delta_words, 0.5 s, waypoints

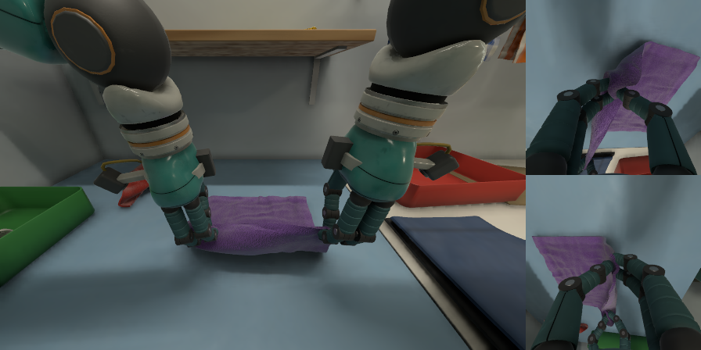R 98 185 181, -11 99 12, 0 13 -99, 0, tips 0 -8 147, 12 4 147, -12 4 148. L -92 207 202, 8 99 15, -17 -14 98, 0, tips 0 11 146, 12 -8 146, -12 -5 148. Base. Head 0 29. Camera 289, 0 48 88, 100 0 0

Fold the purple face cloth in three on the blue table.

R down 6 near 5 tipnear 2 open 1t500511495i500493497m500489495 L down 6 near 5 tipnear 2 close 1t500490496i500506497m500509496 B499500500 E503505
